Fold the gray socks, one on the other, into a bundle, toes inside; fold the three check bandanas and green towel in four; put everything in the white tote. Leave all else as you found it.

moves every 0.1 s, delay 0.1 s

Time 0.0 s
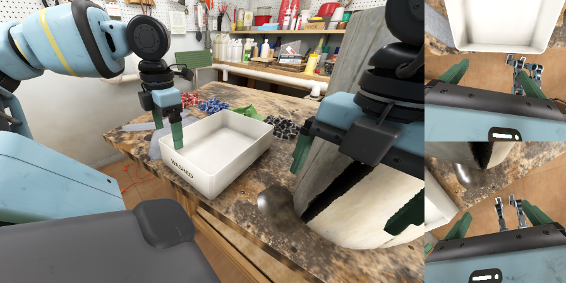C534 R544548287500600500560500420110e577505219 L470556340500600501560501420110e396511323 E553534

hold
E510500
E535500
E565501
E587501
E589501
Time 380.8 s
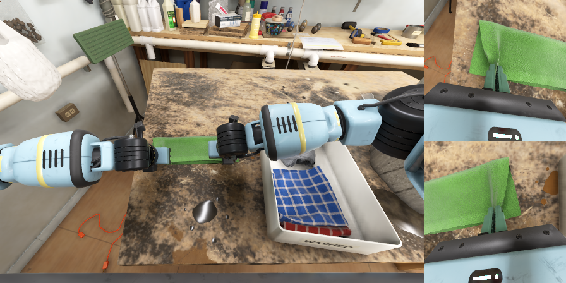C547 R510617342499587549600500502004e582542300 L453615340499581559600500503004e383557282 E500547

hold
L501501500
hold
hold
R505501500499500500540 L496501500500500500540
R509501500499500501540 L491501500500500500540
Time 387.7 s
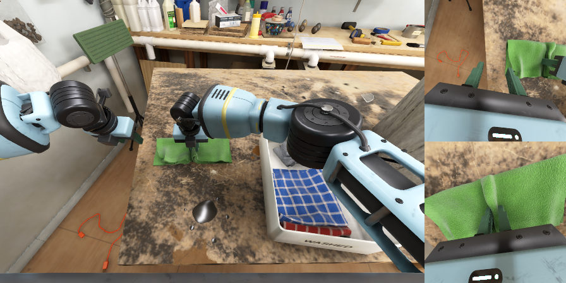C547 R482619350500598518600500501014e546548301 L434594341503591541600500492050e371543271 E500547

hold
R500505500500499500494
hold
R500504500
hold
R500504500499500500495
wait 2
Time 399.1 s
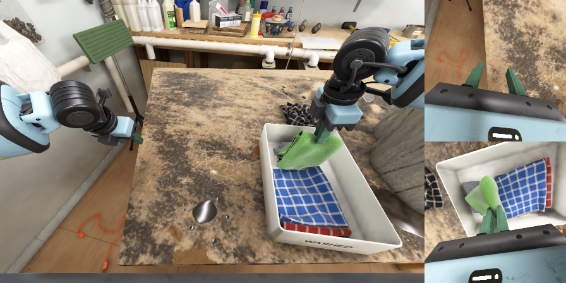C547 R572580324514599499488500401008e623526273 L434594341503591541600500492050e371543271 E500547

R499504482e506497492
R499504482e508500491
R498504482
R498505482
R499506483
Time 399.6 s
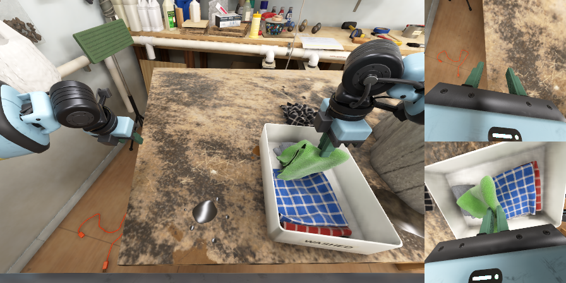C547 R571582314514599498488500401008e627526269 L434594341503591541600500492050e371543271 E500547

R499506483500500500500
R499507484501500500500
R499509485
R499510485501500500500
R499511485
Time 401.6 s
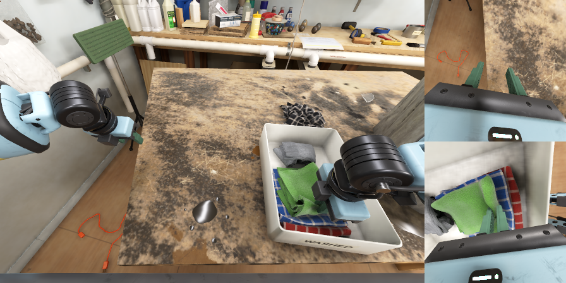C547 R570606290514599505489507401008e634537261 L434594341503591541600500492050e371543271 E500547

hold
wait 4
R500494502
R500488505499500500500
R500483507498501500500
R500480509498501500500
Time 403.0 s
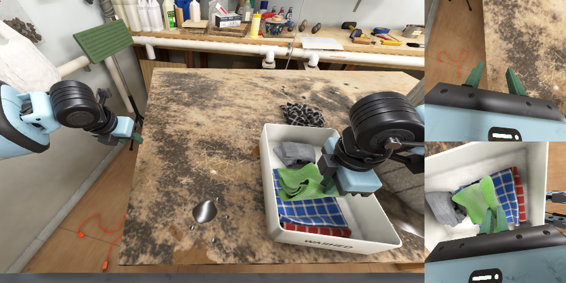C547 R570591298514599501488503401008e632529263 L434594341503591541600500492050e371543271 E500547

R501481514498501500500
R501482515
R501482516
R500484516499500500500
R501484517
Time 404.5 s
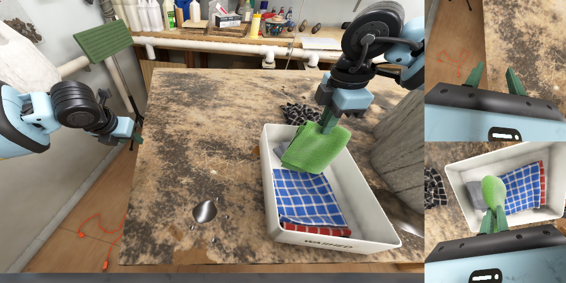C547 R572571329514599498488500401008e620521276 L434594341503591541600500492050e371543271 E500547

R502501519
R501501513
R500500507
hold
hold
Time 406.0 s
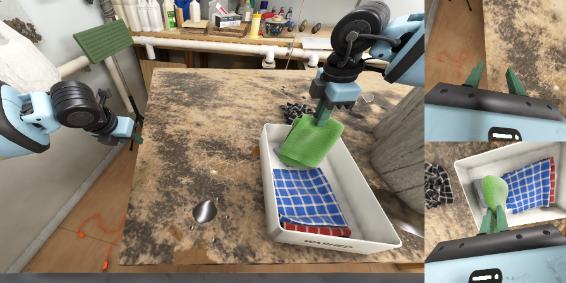C547 R573573334514599498488500401008e617522278 L434594341503591541600500492050e371543271 E500547

R500514494
R500515494
R500515494
R499516494500501500500
R499516494
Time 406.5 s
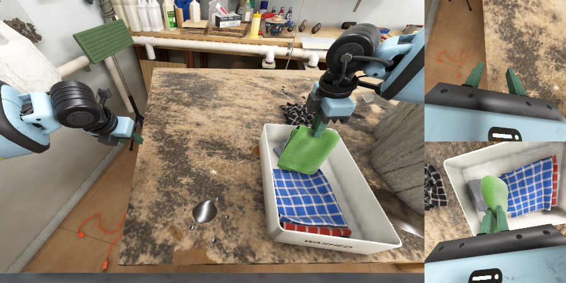C547 R573580332514599498488500401008e619525277 L434594341503591541600500492050e371543271 E500547

R499511493
R499506490e504500497
R499502487e505498495
R499500484e505499493
R499500483e507500492
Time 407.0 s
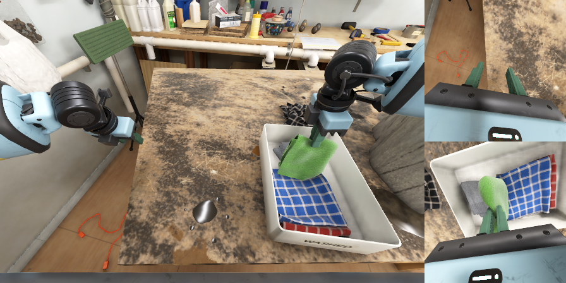C547 R572585325514599499487500401008e622527275 L434595341503591541600500492050e371544271 E500547

R499501482e506500493
R499501482
R498500483
R498501484
R498502483
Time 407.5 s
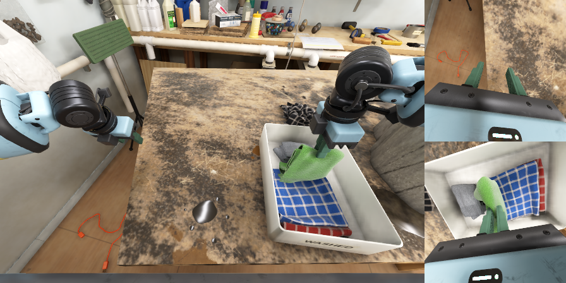C547 R571585316514599499487500401008e626527271 L434594341503591541600500492050e371543271 E500547

R499502483
R499502484
R499503486
R499505486
R499507487501500500500
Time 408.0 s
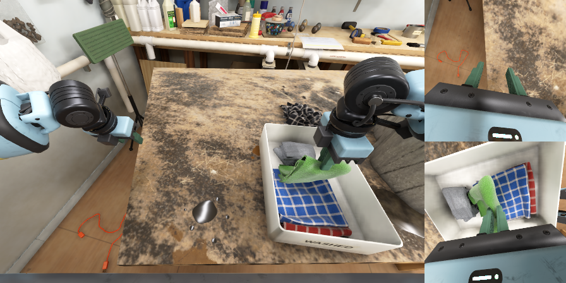C547 R571586307514599499487500401008e629528267 L434594341503591541600500492050e371543271 E500547

R499509488502500500500
R500511488502500500500
R500512488
R500513489502500500500e503502496
R499513490502500500500
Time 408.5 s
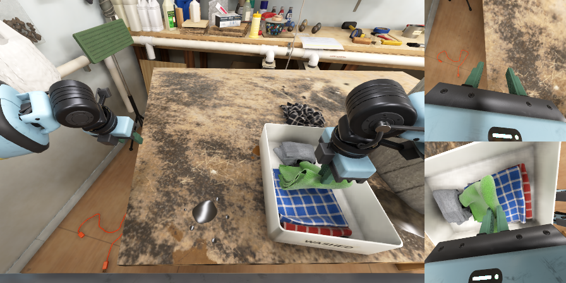C547 R570593301514599502488504401008e631530265 L434594341503591541600500492050e371543271 E500547

R499512491502500500500
R500512490502500500500
R500512490502500500500
R500513491502500500500
R500514492502500500500
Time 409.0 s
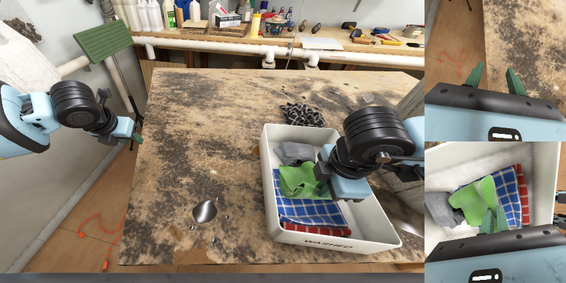C547 R570599296515599506488507401008e633533263 L434594341503591541600500492050e371543271 E500547

R500514493502500499500
R499514493
R499514494501500500500
R500512495
R500508497501500500500
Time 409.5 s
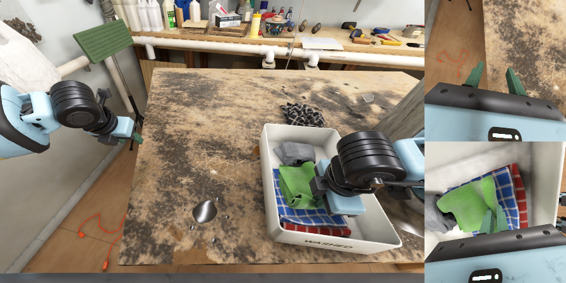C547 R570606293515599508489509401008e633536263 L434594341503591541600500492050e371543271 E500547

R500504499
R500501500501500500500
hold
R500500500
hold
R500501499
R500501498499500500500
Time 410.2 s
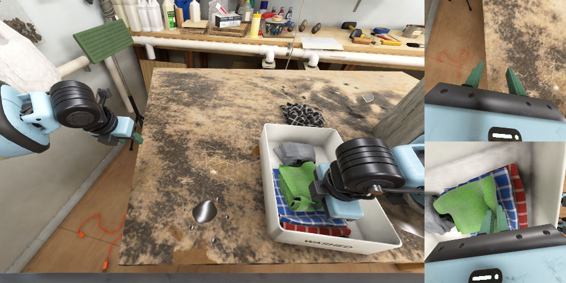C547 R570608292515598509489510401008e633538263 L434594341503591541600500492050e371543271 E500547

R499502496
R499502495498500500500
R499503493498501500500
R499503493498501501500
R499502494498500501500
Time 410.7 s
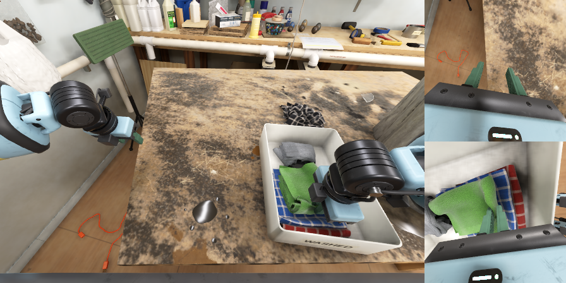C547 R570609289515599506488508401008e633538263 L434594341503591541600500492050e371543271 E500547

R500502495498500500500
R500501497
hold
hold
hold
R500496503499500501500e499495500
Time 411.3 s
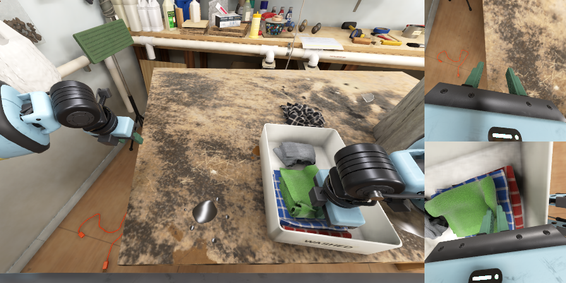C547 R570610288515599504488506401008e633539263 L434594341503591541600500492050e371543271 E500547

R500491506
R501487509
R502485511499501500500
R502484512498501500500
R501484513498501501500
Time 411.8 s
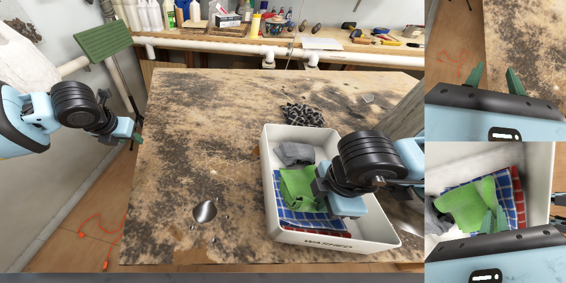C547 R570604292514599502488504401008e633535263 L434594341503591541600500492050e371543271 E500547

R501484513498501501500
R501483512497500501500
R501483512497500501500
R501484513497501502500
R501485513497501502500
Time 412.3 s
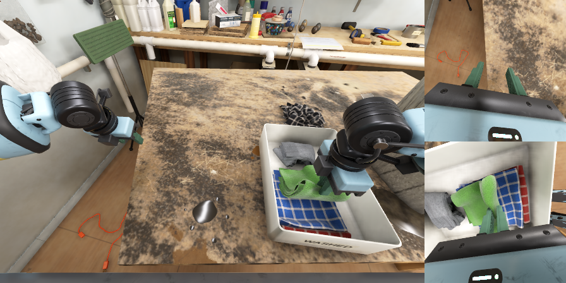C547 R571596298512599498488499401008e632533264 L434594341503591541600500492050e371543271 E500547

R500484513497501501500e496491505
R500484512497500501500e495491506
R501484511496500501500e494492504
R501484510493501502500
R501483510491501503500
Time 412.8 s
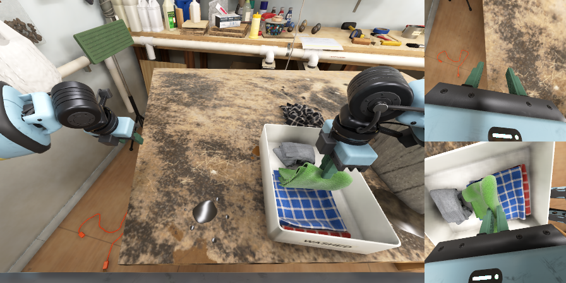C547 R571587306509599491487492401008e629528267 L434595341503591541600500492050e371544271 E500547

R501483511489501504500
R500483510488501503500
R500484509488501503500
R500486507488501503500
R501491503488501503500
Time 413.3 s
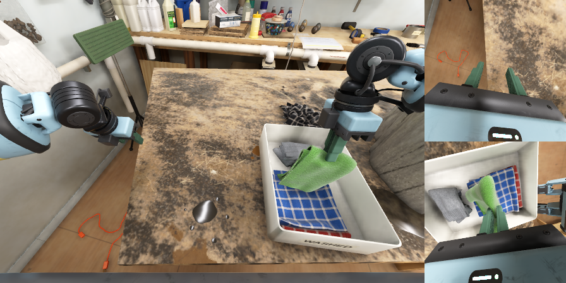C547 R571577311503596470486471405008e624526273 L434595341503591541600500492050e371543271 E500547

R500495500489501503500
R499497498489500503500
R499498497488500503500e493501509
R499499496487500503500e493497507
R500499495488500503500e492494506 Le500500500
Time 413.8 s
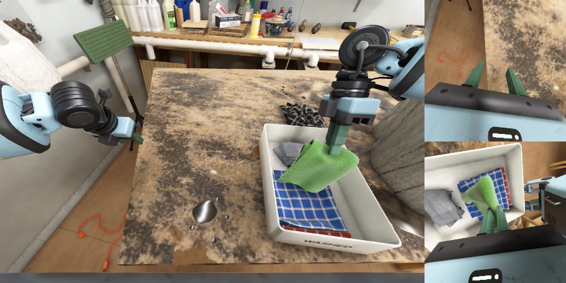C547 R571575310497587451488451414008e620527277 L434595341503591541600500492050e371543271 E500547

R499499494488500503500e492493505
R499500493488500502500e493495505 Le499499500
R499500492488500502500e494499505
R499502490488501502497
R499500489489501503500
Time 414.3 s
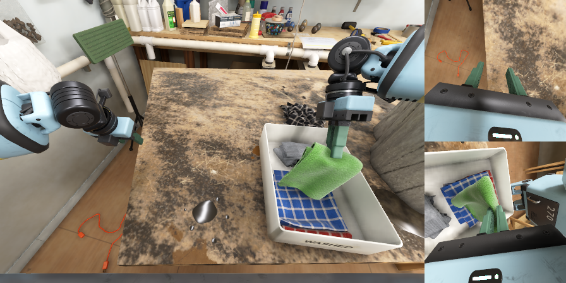C547 R571575307494575434490434426008e617524279 L433595341503591541600500492050e371543271 E500547

R499503488488500503500
R499502489490500502500
R499502491493500501497
R499501495496500501500
hold
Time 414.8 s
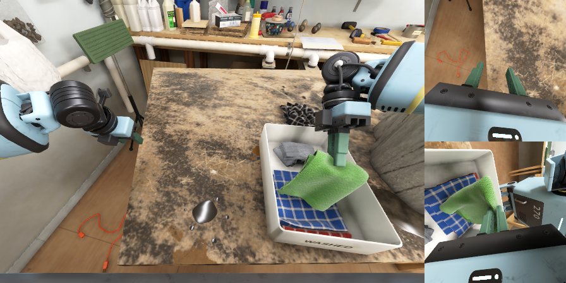C547 R570576301490562422492421439008e617529280 L434594341503591541600500492050e371542271 E500547

R500500500
hold
hold
hold
hold
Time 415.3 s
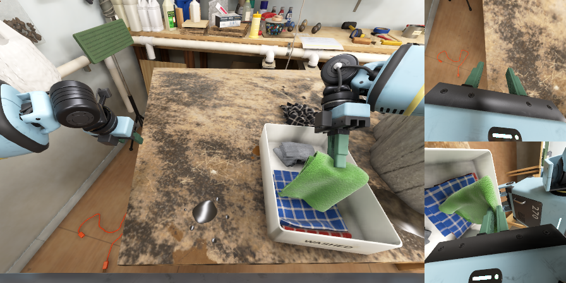C547 R570576301490561421493421439008e617529280 L434594341503591541600500492050e371542271 E500547

hold
hold
hold
hold
hold
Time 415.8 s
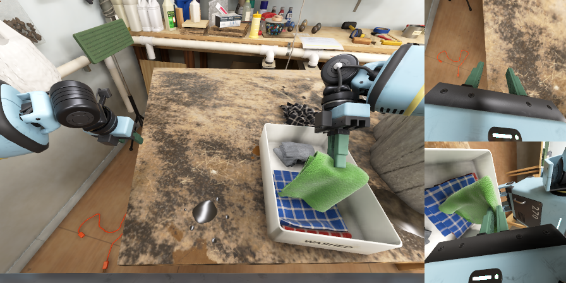C547 R570576301490561422493421439008e617529280 L434594341503591541600500492050e371542271 E500547

hold
hold
hold
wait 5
R500493501503500499500
R500485503507500498500
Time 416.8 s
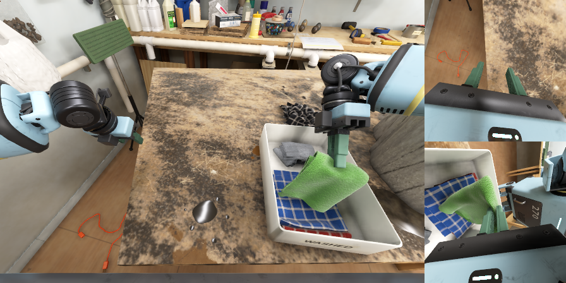C547 R570576301490561422492421439008e617528280 L434594341503591541600500492050e371542271 E500547

R500478505510500497500
R499476507512499497500e501479492
R498475508514499496500e498474492 Le500504500
R497477509514499496500e496472492
R497480510513499496500e496477493
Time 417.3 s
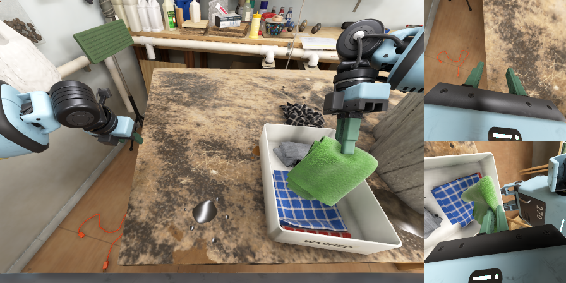C547 R569564304495577437489437423008e617516276 L434594341503591541600500492050e371543271 E500547

R496482511514499496497
R496487511514499496500
R495490512513499497500
R492493513511499497500
R488494513509498498500
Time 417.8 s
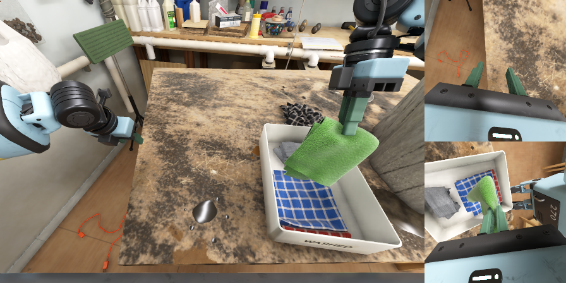C547 R567556311502590457487458410008e615510275 L434594341503591541600500492050e371543271 E500547

R483495514508498498500
R478496515508498498500
R474497516508498498500
R471497517508498498500e475488511
R469497518508498498500
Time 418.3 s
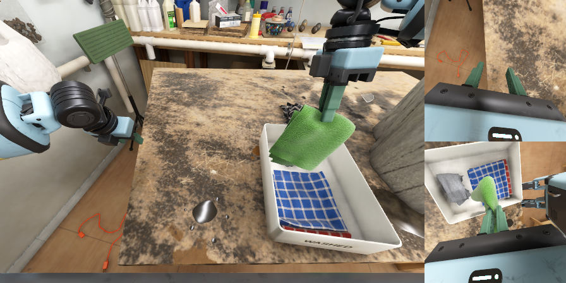C547 R556554319507596471489472405007e605505280 L434594341503591541600500492050e371543271 E500547

R467497518508497498500
R467498519508497498500
R469498519508498498500
R471499519508498498500
R474500519508498498500
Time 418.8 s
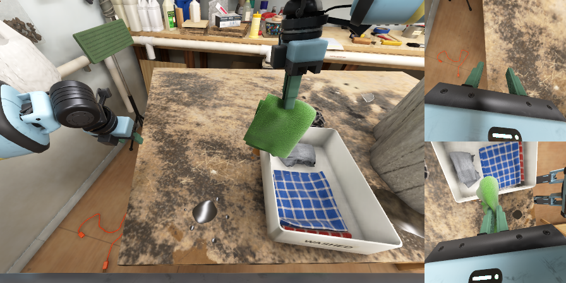C547 R539553329512598485492486401007e589502286 L434594341503591541600500492050e371543271 E500547

R476502519506498499500
R478503519504498500500
R479507519503498500500
R480510520503498500500
R481513521503498500500
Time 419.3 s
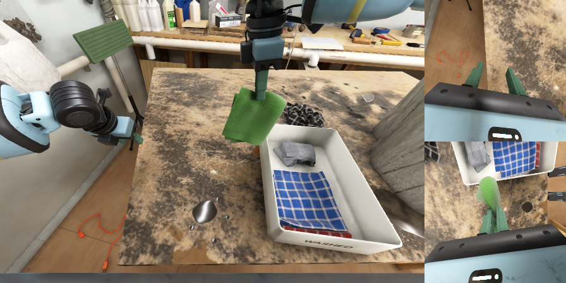C547 R526555339514599494496494400007e576504292 L434594341503591541600500492050e371543271 E500547

R481515521503498500497e474508508
R482518521503498500500
R482518520503498500500
R486516517503498500500
R491511513
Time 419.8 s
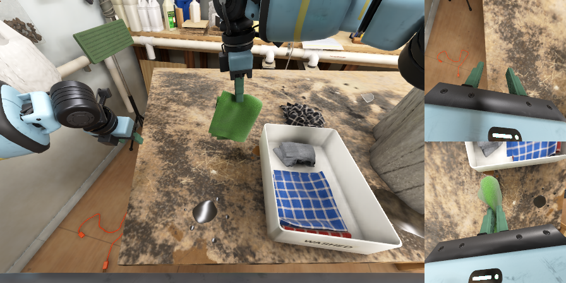C547 R517564350514599498499498400007e563511296 L434594341503591541600500492050e371543271 E500547

R496505507502499500500
hold
hold
R500500500
hold
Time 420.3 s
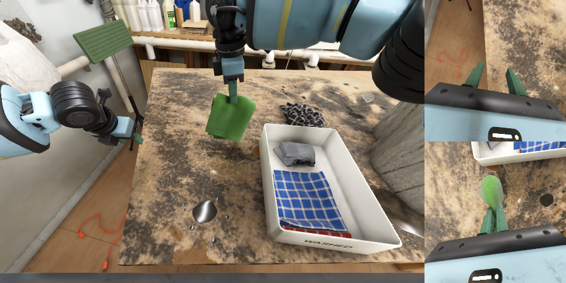C547 R515566353514599500500500400007e561512296 L434594341503591541600500492050e371543271 E500547

R499503500
R499508501
R500514501
R500519501
R500522501
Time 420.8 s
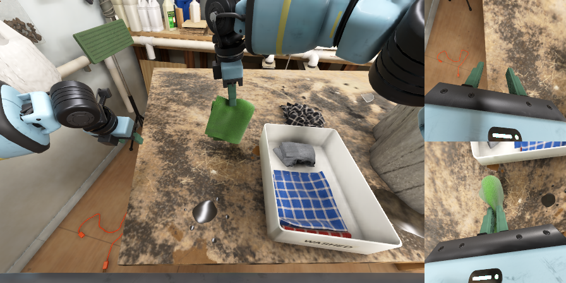C547 R515570353514599501500501400007e561514297 L434594341503591541600500492050e371543271 E500547

R500522501
R500520501
R500518500
R500517498
R500517495
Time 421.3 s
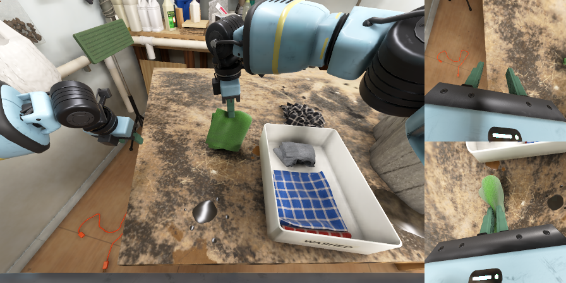C547 R515581353514599501500501400007e562519299 L434594341503591541600500492050e371543271 E500547

R500515490
R500513484
R500511481
R500508481e509494498
R500506481
